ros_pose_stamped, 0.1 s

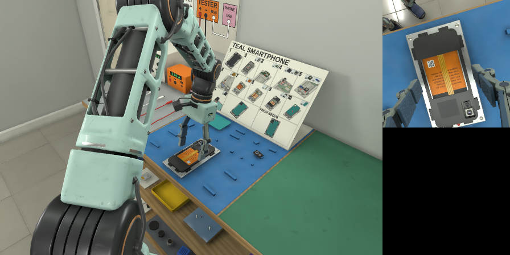R 541 7 47, -17 12 -98, 53 85 1, 85. Base. Camera -120 -171 647, 77 21 -60, 26 -96 0
pose: {position: {x: 0.5412, y: 0.0074, z: 0.0472}, orientation: {x: -0.273, y: -0.956, z: -0.033, w: 0.098}}
gripper: {position: 0.0854}
base: {forward: 0.0000, left: 0.0000, turn_left: 0.000}

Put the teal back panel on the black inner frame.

pose: {position: {x: 0.5580, y: 0.0045, z: 0.0623}, orientation: {x: -0.310, y: -0.943, z: -0.042, w: 0.110}}
gripper: {position: 0.0924}
base: {forward: 0.0000, left: 0.0001, turn_left: 0.000}
